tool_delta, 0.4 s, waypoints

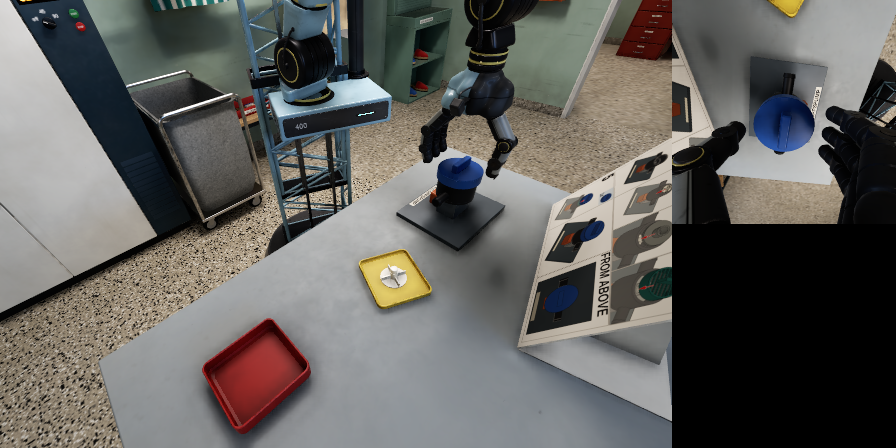R 247 350 577, 0 100 0, -72 0 70, 105, tips 0 -65 176, 30 63 178, 0 63 178, -30 63 178. Camera 505, -4 67 74, 100 6 0

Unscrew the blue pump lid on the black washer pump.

R499500524500500500488t500508500i500494500m500494500r500494500
